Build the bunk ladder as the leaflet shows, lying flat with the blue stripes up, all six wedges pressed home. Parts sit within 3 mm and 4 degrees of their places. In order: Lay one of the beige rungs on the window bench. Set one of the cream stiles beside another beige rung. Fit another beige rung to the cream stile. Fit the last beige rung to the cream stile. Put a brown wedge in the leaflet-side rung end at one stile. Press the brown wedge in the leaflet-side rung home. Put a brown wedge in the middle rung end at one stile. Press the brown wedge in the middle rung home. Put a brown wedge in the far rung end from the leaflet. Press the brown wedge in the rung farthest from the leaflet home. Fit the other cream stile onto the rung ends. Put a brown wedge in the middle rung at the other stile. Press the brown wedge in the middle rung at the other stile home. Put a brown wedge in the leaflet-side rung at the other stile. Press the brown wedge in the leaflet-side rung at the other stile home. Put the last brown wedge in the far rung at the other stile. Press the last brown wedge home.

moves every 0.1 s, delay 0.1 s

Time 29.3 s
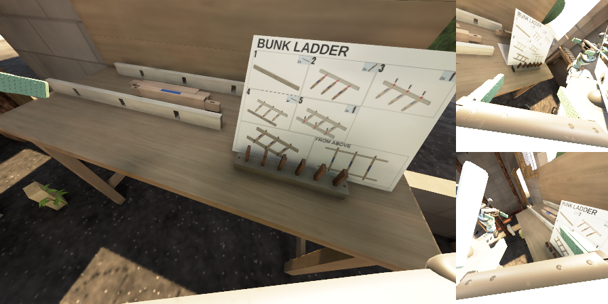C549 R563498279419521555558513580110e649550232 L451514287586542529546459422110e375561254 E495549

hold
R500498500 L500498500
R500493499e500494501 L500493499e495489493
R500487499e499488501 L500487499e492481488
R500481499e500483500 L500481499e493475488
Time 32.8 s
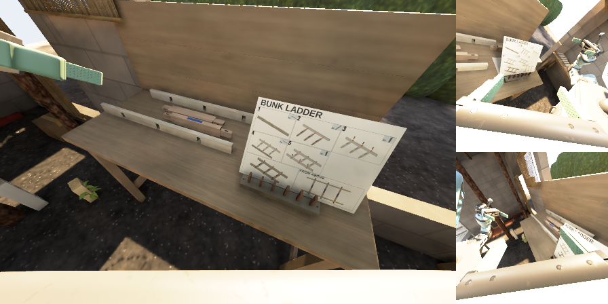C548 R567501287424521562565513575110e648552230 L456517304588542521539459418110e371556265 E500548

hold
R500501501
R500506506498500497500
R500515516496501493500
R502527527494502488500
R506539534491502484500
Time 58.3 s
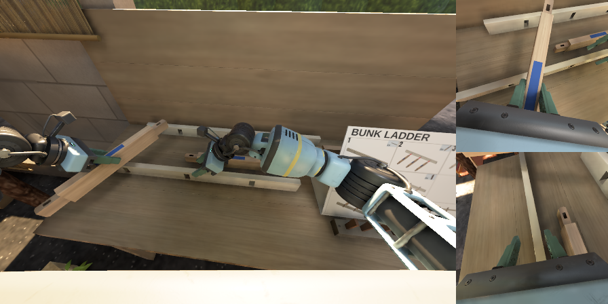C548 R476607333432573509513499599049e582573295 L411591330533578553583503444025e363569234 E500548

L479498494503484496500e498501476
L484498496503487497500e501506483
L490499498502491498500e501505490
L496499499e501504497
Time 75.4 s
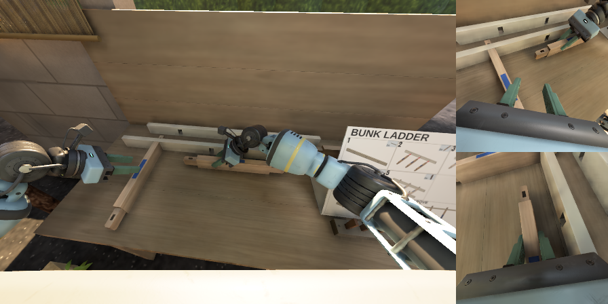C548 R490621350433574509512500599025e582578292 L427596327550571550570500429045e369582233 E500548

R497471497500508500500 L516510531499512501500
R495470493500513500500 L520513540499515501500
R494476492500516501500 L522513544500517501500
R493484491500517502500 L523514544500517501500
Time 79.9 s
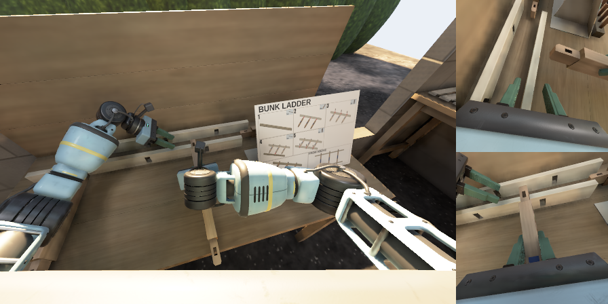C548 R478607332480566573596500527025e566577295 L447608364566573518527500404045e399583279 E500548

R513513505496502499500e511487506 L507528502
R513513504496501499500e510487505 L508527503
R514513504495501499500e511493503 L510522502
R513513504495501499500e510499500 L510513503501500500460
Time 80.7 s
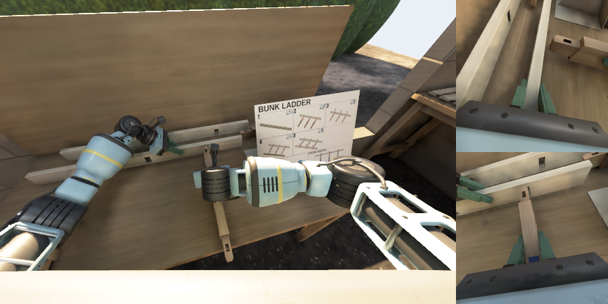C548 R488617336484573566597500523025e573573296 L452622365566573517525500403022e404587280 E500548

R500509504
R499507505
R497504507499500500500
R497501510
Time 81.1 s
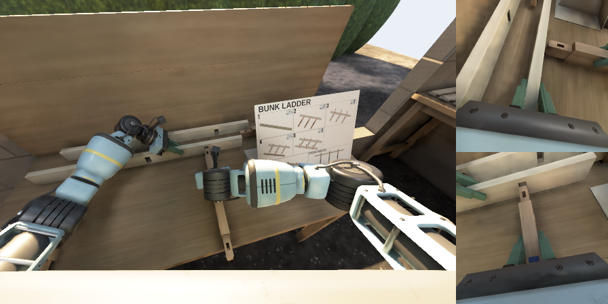C548 R488621337485574566597500523025e573575295 L452622365566573517525500403022e405587280 E500548

R497501511
R497501512
R496501515
R495501520 L500501500
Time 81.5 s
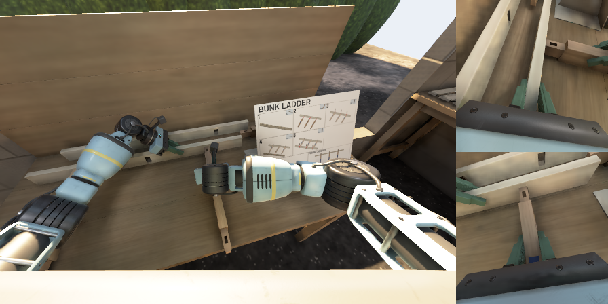C548 R487621342485574566597500523025e571574296 L452622365566573517525500403022e405587280 E500548

R494501522
R494501522
R495501518
R496501513
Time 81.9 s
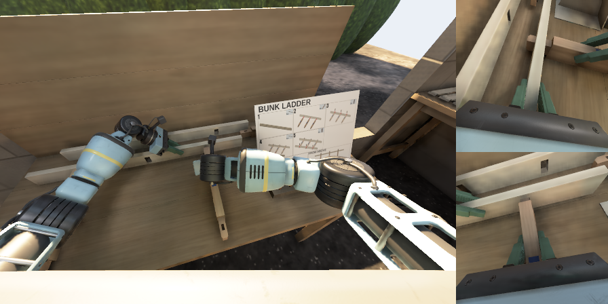C548 R485621351485574566597500523025e567573297 L452622365566573517525500403022e405587280 E500548

R498501506
R499501502
hold
hold
R500500501 L500501500500500500520
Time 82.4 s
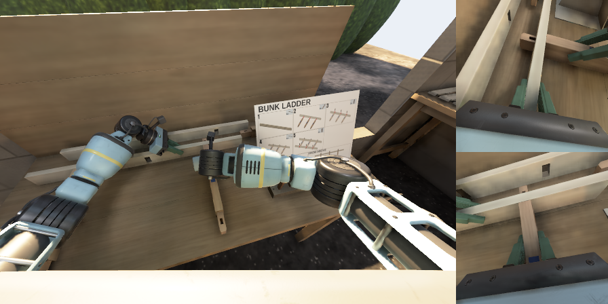C548 R484621354485574565597500523025e566573297 L452622366566573517526500403022e405587280 E500548

R500500500501500500520 L500499500
L497490499
R500499499 L493479499500499500532
R501490495500499500500e504492503 L486468500500495500500
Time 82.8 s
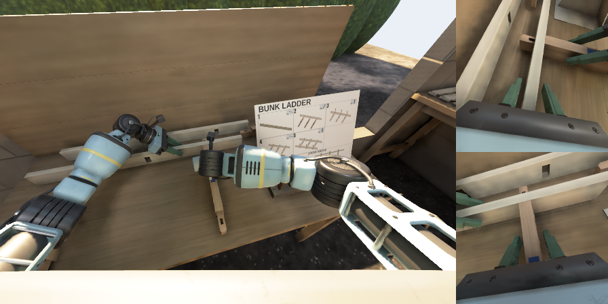C548 R484621354485574566597500523045e566573296 L451618365566573518526500404056e403586279 E500548

R504479490500498500500 L481462500500491499500
R511470481500496500500 L476465501501487499500
R519468474500494500500 L473475502501485499500
R529471473500493500500 L473483503500484499500
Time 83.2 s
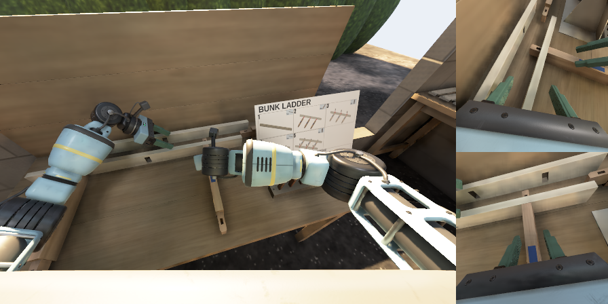C548 R487612348482573565596500527045e571569298 L442605366563573528540500409073e396583277 E500548

R537478474500492500500 L475489504500483499500
R544484478501491500500e555488489 L476493504501483499500
R547487482501491500500e558487484 L477496503501484499500
R549490485500491500500e558488478 L481497503501487499500
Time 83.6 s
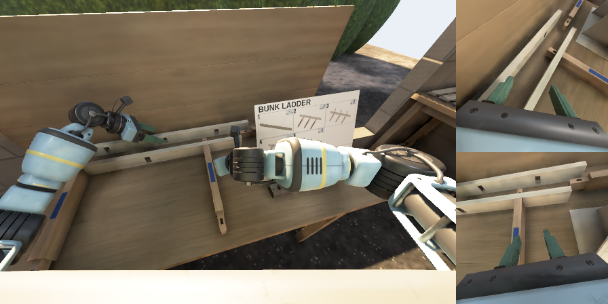C548 R506602336472572563591499541045e598563294 L430600367554571545564500424073e388583269 E500548

R550492488500492501500e558488472 L486498502501491499500
R551494490500492501500e557486466 L493499501500495500500
R551495492500493500500e553486462 L498500501500498500500
R551496493500493500500e548485458
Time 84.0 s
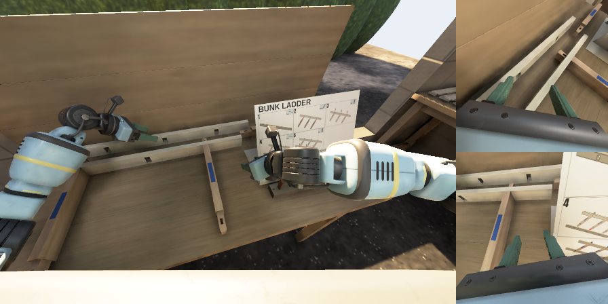C548 R528598331465572560586500551045e622557279 L426599368550571550571500430073e386583267 E500548

R551496495500493500500e544484455
R551497496500493500500e539483453
R551497496500493501500
R551497496500493501500
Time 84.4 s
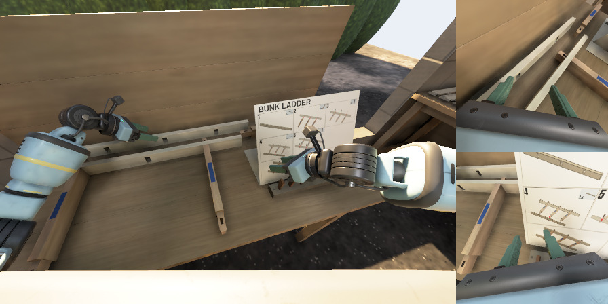C548 R551597329458571556580500560045e639550259 L426599368550571550571500430073e386583267 E500548

R552498497500493500500
R551498496500493500500
R548498495500494500500
R537498496500495500500
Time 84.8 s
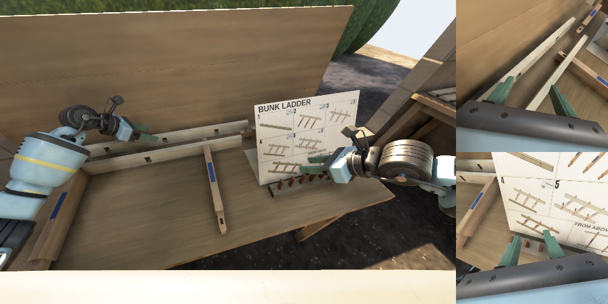C548 R570596327453571552574500567045e646546243 L426599368550571550571500430073e386583267 E500548

R525499497500496500500
R512500498500497500500
R504500499
hold
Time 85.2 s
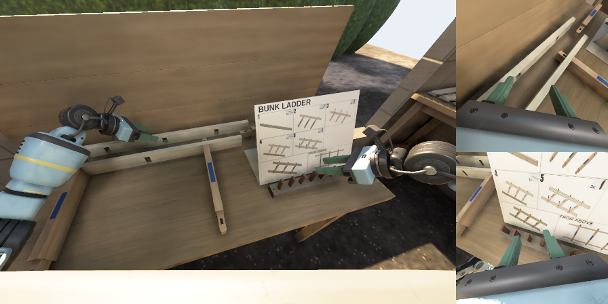C548 R580595326450571550571500571045e648544234 L426599368550571550571500430073e386583267 E500548

hold
B500500497
B501499487
B501498472
B502497458
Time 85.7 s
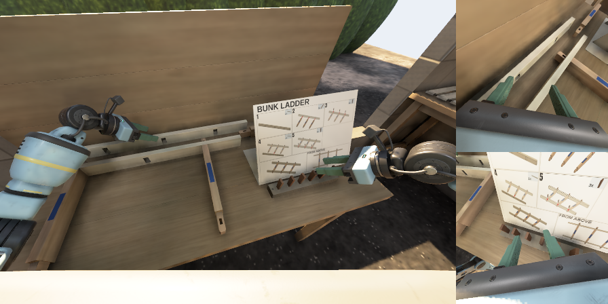C548 R580595326450571550571500571045e648544234 L426599368550571550571500430073e386583268 E500548

B502496446
B502495438
B502495431
B503495428
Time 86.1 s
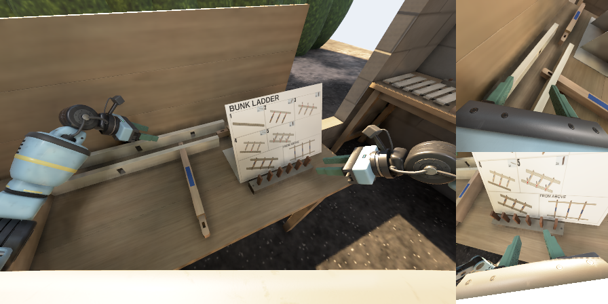C548 R580595326450571550571500571045e648544234 L426599368550571550571500430073e386583267 E500548

B503495428
B503495432
B502496438
B502496447
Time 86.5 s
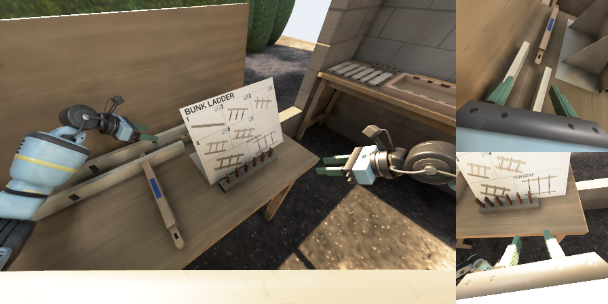C548 R580595326450571550571500571045e648544234 L426599368550571550571500430073e386583267 E500548

B501497458
B501498472
B501499487
hold
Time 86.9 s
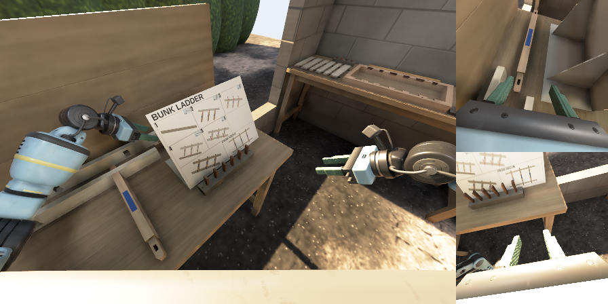C548 R580595326450571550571500571045e648544234 L426599368550571550571500430073e386583267 E500548

hold
hold
hold
hold
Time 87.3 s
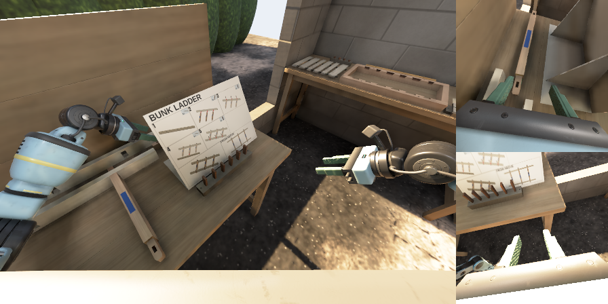C548 R580595326450571550571500571045e648544234 L426599368550571550571500430073e386583268 E500548

L507503508
L514506518
L522509528
L527510535
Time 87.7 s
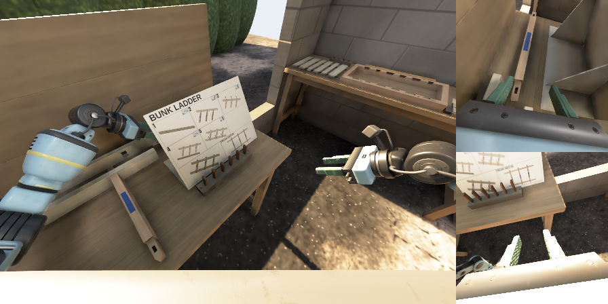C548 R580595326450571550571500571045e648544234 L430601373550571550571500430073e389583271 E500548

L530511538
L528511537
L522509529
L515506519
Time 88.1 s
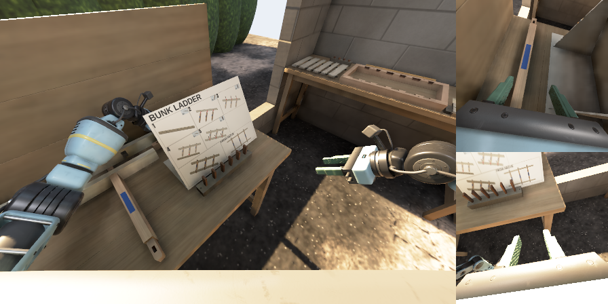C548 R580595326450571550571500571045e648544234 L444606390550571550571499429073e407579286 E500548

L507503510
hold
hold
hold
hold
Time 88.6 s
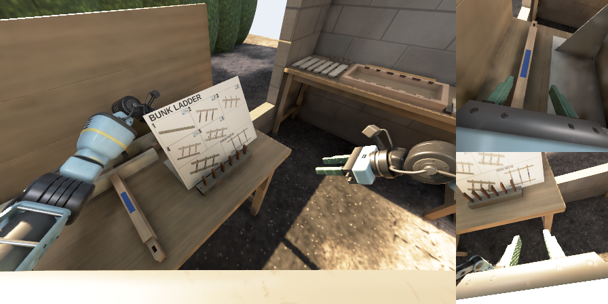C548 R580595326450571550571500571045e648544234 L446607392550571550571500429073e410578289 E500548

L500511503500500500496
L501523505
L503530507500499500500
L503530509
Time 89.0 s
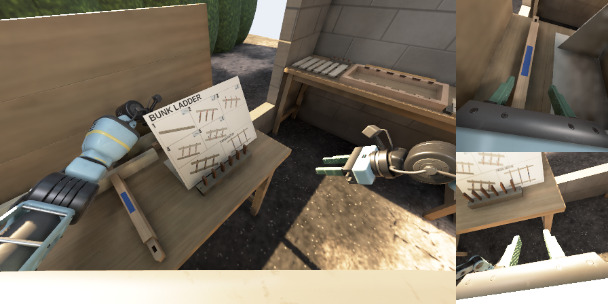C548 R580595326450571550571500571045e648544234 L446616394550571550571500430069e413578289 E500548

L505523509
L507513509
L505505506501499501500
hold
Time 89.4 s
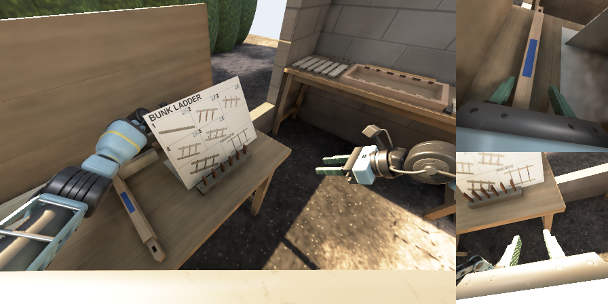C548 R580595326450571550571500571045e648544234 L449622397550571550571500430069e419577292 E500548

hold
L499500499500500500460
L500501499499500500460
L500501500499500500460
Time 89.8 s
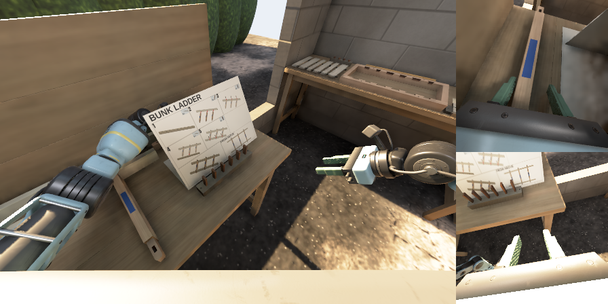C548 R580595326450571550571500571045e648544234 L448623397549571551572501431057e420577292 E500548

L501500500500500500460
L500500500500500500465
hold
hold
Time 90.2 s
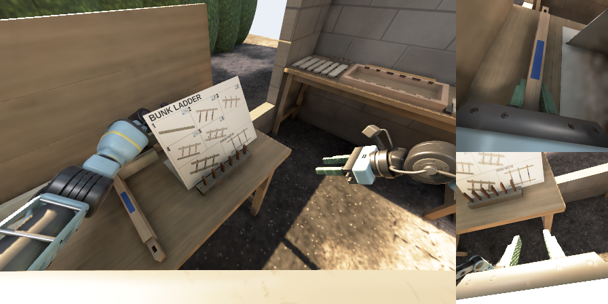C548 R580595326450571550571500571045e648544234 L448623397549571551572500431025e420577292 E500548

hold
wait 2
L499500501
hold
hold
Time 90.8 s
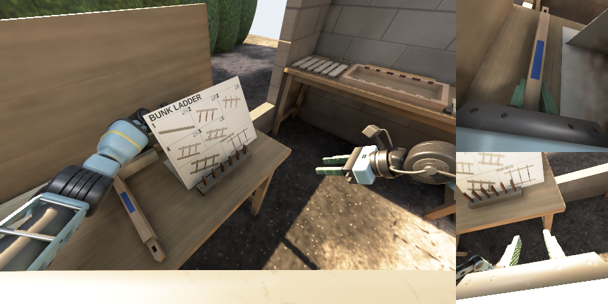C548 R580595326450571550571500571045e648544234 L448623397549571551572500430025e420576293 E500548

hold
R497494498 L499489500
R495488495 L499476499
R492481492 L497461495501500499500
R491479490 L494455487
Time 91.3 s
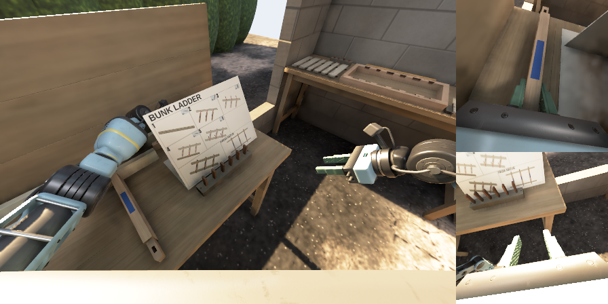C548 R578593325450571550571500571045e648543234 L448618397548572551572500431025e418576292 E500548

R492481491 L487457477e469507484
R495487494 L482464468
R497494497 L477474461
L475480457
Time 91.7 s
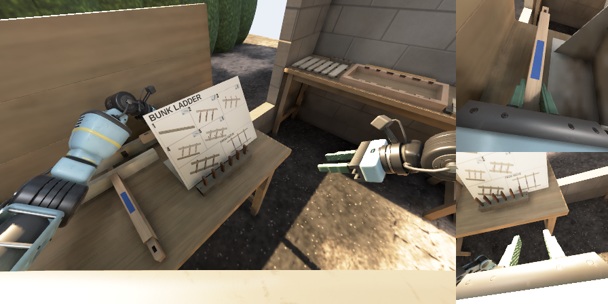C548 R575585321450571550571500571045e649542232 L442600388548571551572501431025e405578286 E500548

L473487455
L472491454
L472495454
L472498454
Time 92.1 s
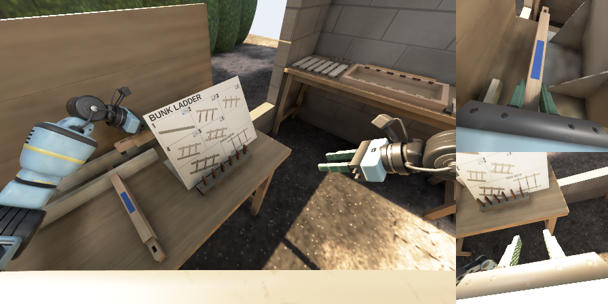C548 R575585321450571550571500571045e649542232 L429593367548571552572501431025e383581266 E500548

L472500454499501499500e470499455
L472501454
L472502454
L473502456
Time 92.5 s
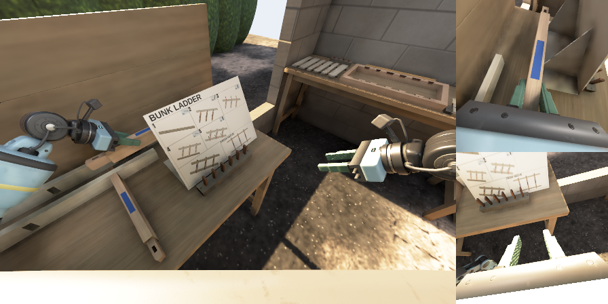C548 R575585321450571550571500571045e649542232 L418594350549571551572500430025e373580251 E500548

L478501466
L485501477
L493501489
L497500497
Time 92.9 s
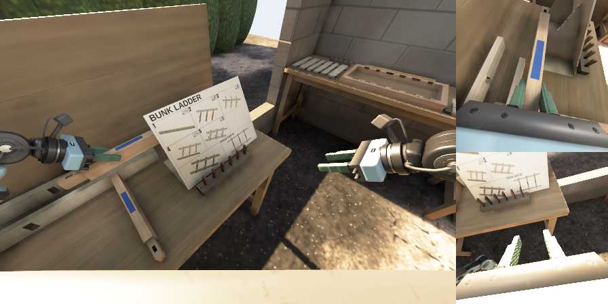C548 R575585321450571550571500571045e649542232 L409594335549571551572500430025e364573234 E500548

hold
hold
B500500501
B499502506
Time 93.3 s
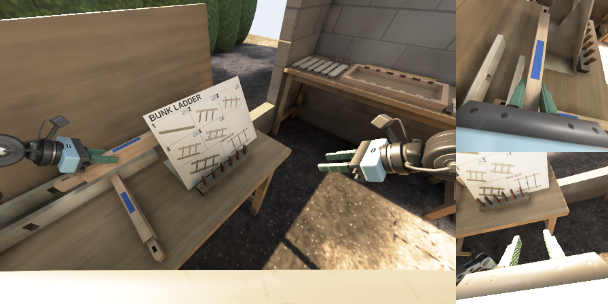C548 R575585321450571550571500571045e649542232 L408594334549571550572500430025e364573233 E500548

L500499500501500499500 B498505514
B497508525
B496511535
B495514544
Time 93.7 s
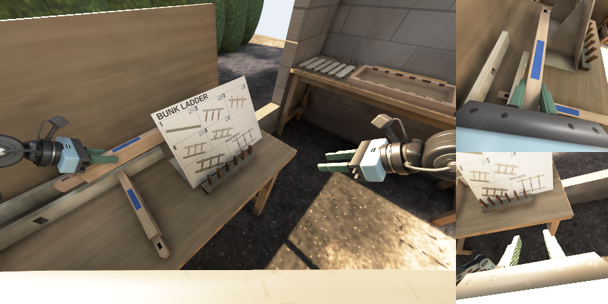C548 R575585321450571550571500571045e647542234 L408594334549571551572500430025e363573230 E500548

B493517553
B492520561
B491521567
B490523571
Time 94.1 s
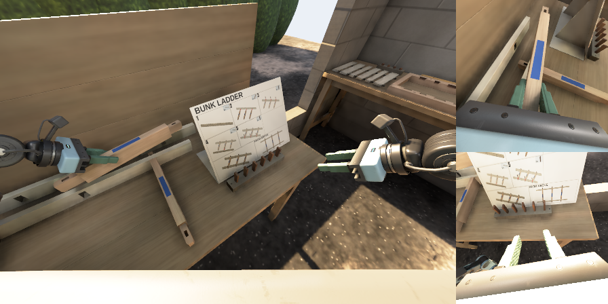C548 R575585321450571550571500571045e648542232 L408594334549571551572500430025e364573232 E500548

B490524575
B489524578
B489525580
B489525579
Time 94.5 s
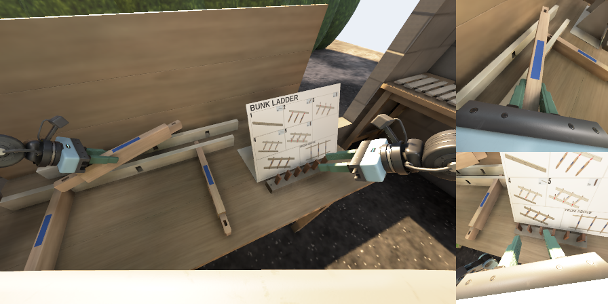C548 R575585321450571550571500571045e649542232 L408594334549571551572500430025e364573232 E500548

B490524577
B490523574
B491522570
B491520564
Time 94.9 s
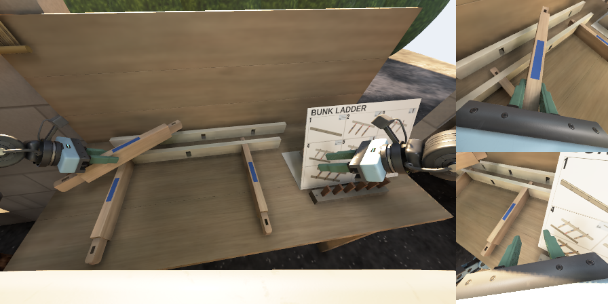C548 R575585321450571550571500571045e649542232 L408594334549571551572500430025e364573232 E500548

B492518557
B494516549
B495513540
B496510531
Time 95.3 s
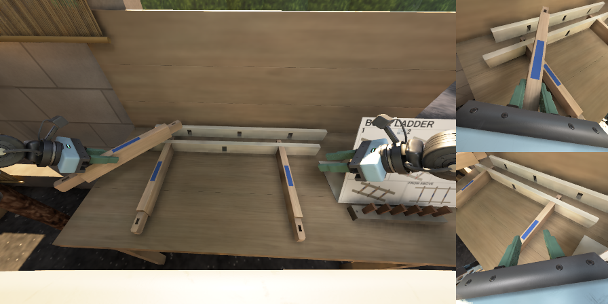C548 R575585321450571550571500571045e649542232 L408594334549571551572500430025e364573233 E500548

B498507521
B499503511
hold
hold
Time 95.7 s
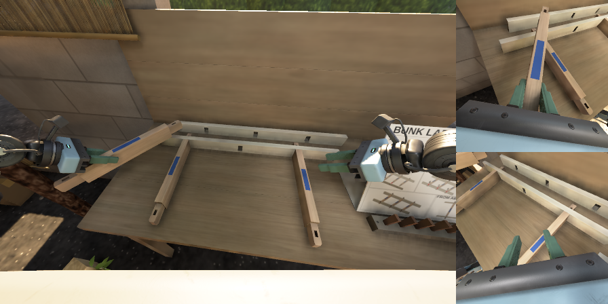C548 R575585321450571550571500571045e649542232 L409594334549571551572500430025e364573233 E500548

hold
hold
R499500501 L501500499
R496504508500497500500 L512499498501498499500
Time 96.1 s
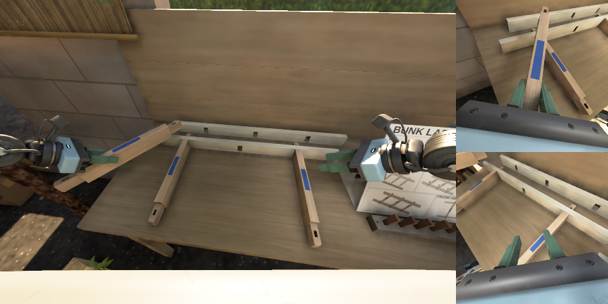C548 R575585321450571550571500571045e649542232 L408594334549571551572500430025e364573232 E500548

R491508516500494500500 L525498497501497499500
R485513525500490500500 L539497496501496499500
R481516533500487499500 L548496497501495499500
R479518537499486499500 L553496498501494498500
